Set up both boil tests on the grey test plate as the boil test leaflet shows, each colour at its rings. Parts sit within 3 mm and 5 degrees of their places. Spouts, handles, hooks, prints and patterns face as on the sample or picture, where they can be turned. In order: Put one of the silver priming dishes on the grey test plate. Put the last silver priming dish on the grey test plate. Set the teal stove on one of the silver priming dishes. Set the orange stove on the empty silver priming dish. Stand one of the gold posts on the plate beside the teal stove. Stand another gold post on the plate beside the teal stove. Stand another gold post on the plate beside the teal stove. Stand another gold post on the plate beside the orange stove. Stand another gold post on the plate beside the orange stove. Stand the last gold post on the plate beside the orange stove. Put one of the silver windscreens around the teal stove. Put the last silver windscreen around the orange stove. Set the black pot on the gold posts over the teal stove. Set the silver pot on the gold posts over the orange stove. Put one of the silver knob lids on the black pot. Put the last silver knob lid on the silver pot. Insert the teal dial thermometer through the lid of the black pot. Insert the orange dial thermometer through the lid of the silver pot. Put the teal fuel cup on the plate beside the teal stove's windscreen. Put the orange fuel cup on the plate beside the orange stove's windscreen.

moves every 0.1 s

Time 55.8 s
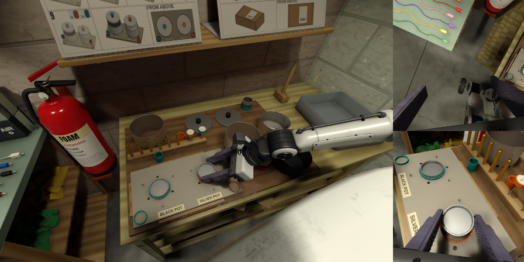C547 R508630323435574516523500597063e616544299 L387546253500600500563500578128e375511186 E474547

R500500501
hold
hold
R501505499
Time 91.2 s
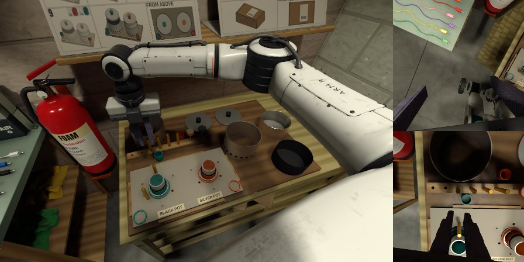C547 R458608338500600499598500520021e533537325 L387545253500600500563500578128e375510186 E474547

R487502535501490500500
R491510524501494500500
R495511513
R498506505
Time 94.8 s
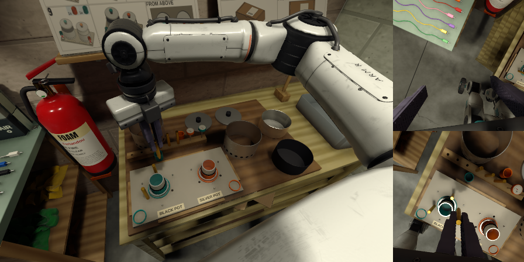C547 R472593318500600501577499564010e546529328 L387544253500600500563500578128e375510186 E474547

R520518466499484500500
R516533474499485500500e510515502
R511541483499488499500e505518502
R506542490499491499500e500520500
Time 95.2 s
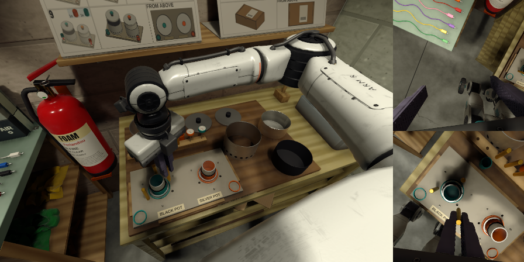C547 R478609308500600500562500578010e550536329 L387545253500600500563500578128e375510186 E474547

R502536495499494500500e501517500
R500525498
R500515499
hold
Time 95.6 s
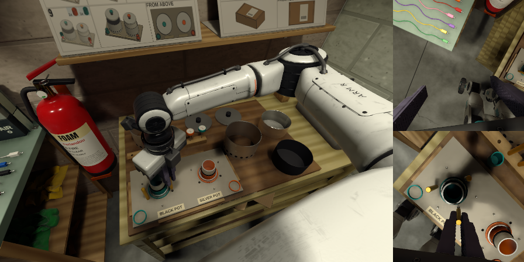C547 R479618307500600500559500580010e550541328 L387545253500600500563500578128e375510186 E474547

R500501500
hold
hold
R500504500
R500508500
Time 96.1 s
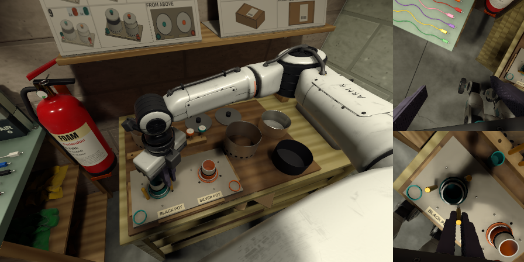C547 R479620307500600500559500580010e550542328 L387545253500600500563500578128e375510186 E474547

R500508500
R500506500501499500500
R500506500
R500507500500500500500
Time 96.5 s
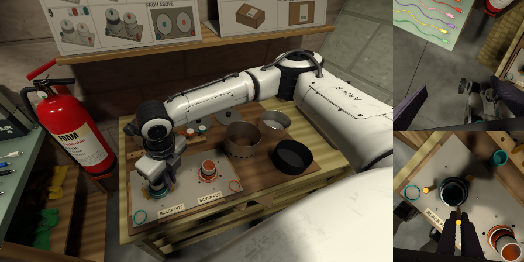C547 R479623307500600500559500581010e550544328 L387545253500600500563500578128e375510186 E474547

R500506500
R500505500
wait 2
R500500500500500500511
hold
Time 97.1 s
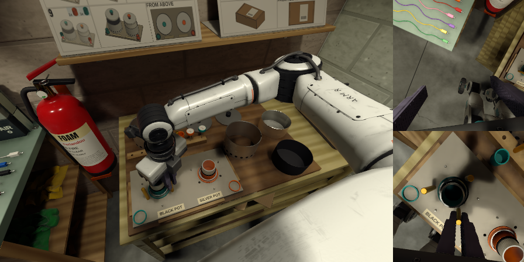C547 R479624307500600500559500581010e550545328 L387545253500600500563500578128e375510186 E474547

hold
hold
hold
hold
R500498500
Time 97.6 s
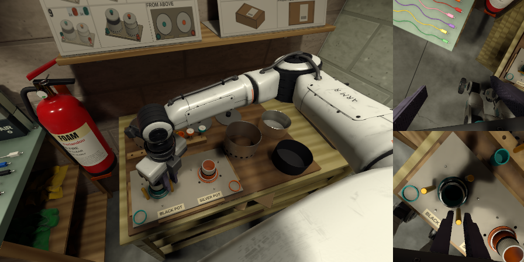C547 R479624307500600500559500581021e550545328 L387545253500600500563500578128e375510186 E474547

R500485500
R499471502
R496470512
R491476524500499500500
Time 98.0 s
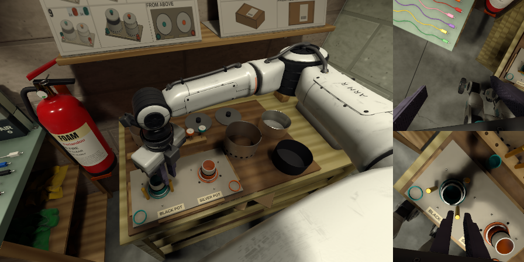C547 R478615309500600500559500581021e550540329 L387545253500600500563500578128e375510186 E474547

R486483537500497500500
R483487546500495500500e490491500
R482490549500494500500e485492499
R481493550501494500500e481497498
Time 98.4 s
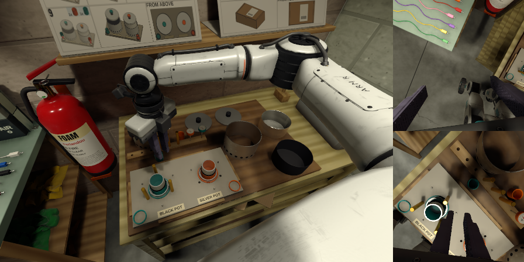C547 R471608328500600499554500584021e546537328 L387545253500600500563500578128e375510186 E474547

R482498549501495500500e478501497
R483502545501496500500e476502495
R487508535e480505495
R492512523501499500500e485506496
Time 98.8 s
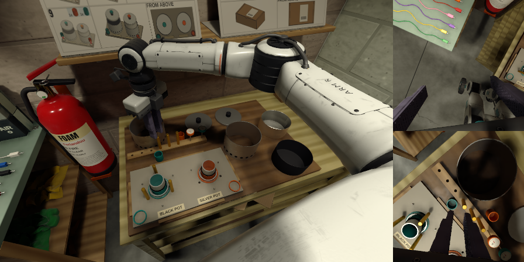C547 R464609347500600499548501587021e536538326 L387545253500600500563500578128e375510186 E474547

R496508512
hold
hold
R500501500
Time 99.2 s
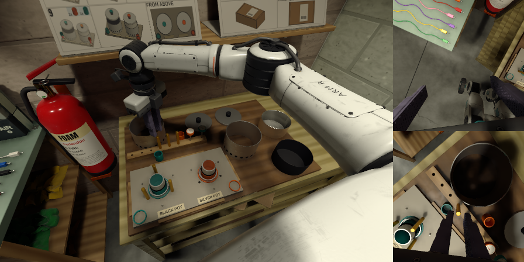C547 R463610350500600500548500588021e534538326 L387545253500600500563500578128e375510186 E474547

R500502500
R500507500
R500514500
R500521499e498506499
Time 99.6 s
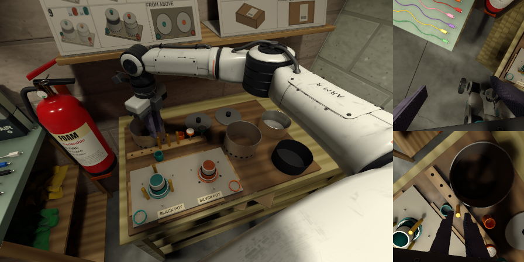C547 R463614350500600500548500588021e533540326 L387545253500600500563500578128e375510186 E474547

R500524499
R499518500
R499512500
hold
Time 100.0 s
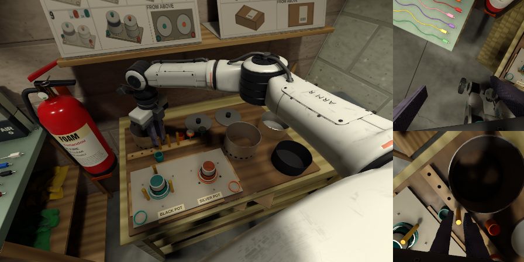C547 R463623350500600500548500588021e532544325 L387546253500600500563500578128e375511186 E474547

hold
R500500500500500501479
hold
hold
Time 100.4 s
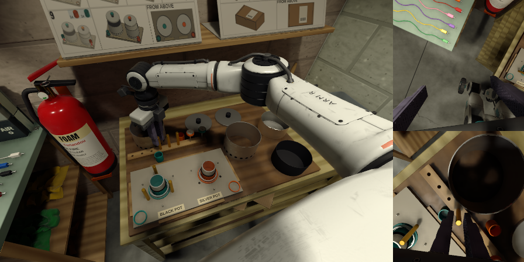C547 R463623350500600500548500588010e533545325 L387546253500600500563500578128e375511186 E474547

hold
R500498500
R500489500
R502479499
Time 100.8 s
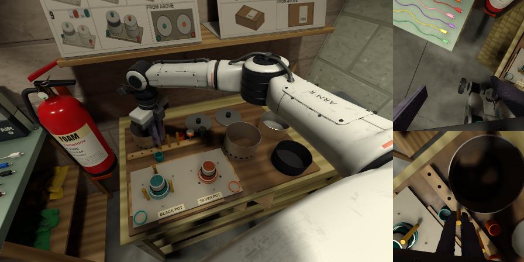C547 R463621350500600500548500588010e533544325 L387546253500600500563500578128e375511186 E474547

R510474493
R519474487
R528477481
R535480477
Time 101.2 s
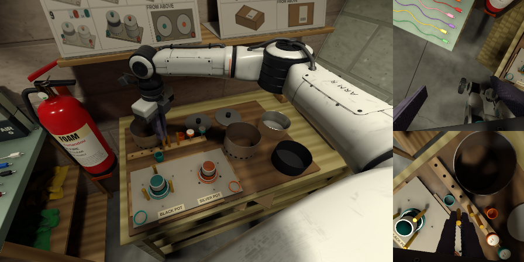C547 R470611345499600501548500588010e544538328 L387546253500600500563500578128e375511186 E474547

R539483474e541488503
R539484473
R540487473
R541489473
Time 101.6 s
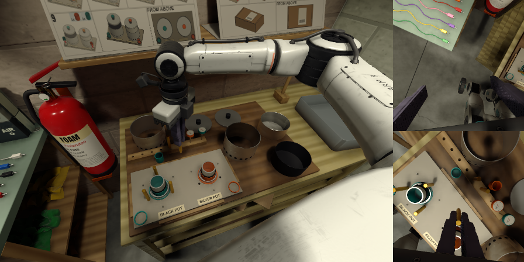C547 R488605333499600501548500588010e563536328 L387547253500600500563500578128e375511185 E474547

R541490473
R541492474
R543497475
R543503477e539499485
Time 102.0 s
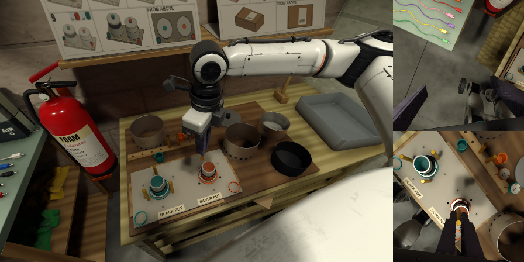C547 R506601322499600501548500588010e582535324 L387547253500600500563500578128e375511185 E474547

R540514482
R535525490
R522533500
R509535508
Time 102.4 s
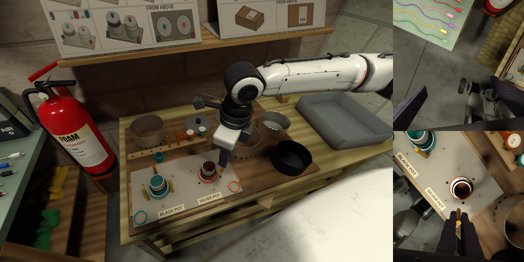C547 R520610317499600500548500588010e596538317 L387546253500600500563500578128e375511186 E474547

R502529510
R499520508
R499509504
R500502501
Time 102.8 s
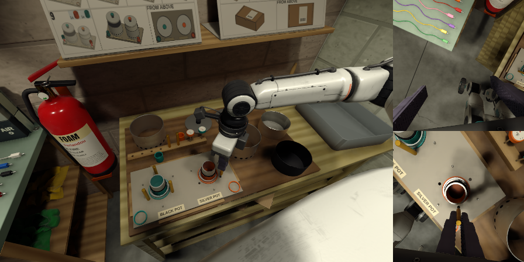C547 R521620320500600500548500588010e595541318 L387546253500600500563500578128e375511186 E474547

R500500500
hold
hold
R500504500
R499508500
